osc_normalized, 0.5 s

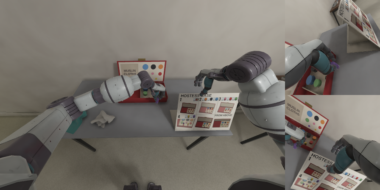R 541 -346 333, 3 0 -100, 100 -6 3, 59, tips 21 18 153, 30 98 155, 5 98 155. L 623 -123 145, 0 0 -100, -50 87 0, 10, tips 21 -41 153, 30 -73 154, 5 -69 154. Base. Head 0 48. Camera 127 0 732, 67 0 -74, 0 -100 0

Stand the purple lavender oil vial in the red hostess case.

[0.000, 0.000, 0.000, 0.000, 0.000, 0.000, -0.01, 0.000, 0.000, 0.000, 0.000, 0.000, 0.000, 0.000, 0.000, 0.000, 0.449, 0.245, -0.040, -0.005, 0.007, -0.315, 1.00, 0.000, 0.000, 0.000, 0.000, 0.000, 0.000, 0.000, 0.000, 0.000, 0.000, 0.000, 0.000, 0.000, 0.000]
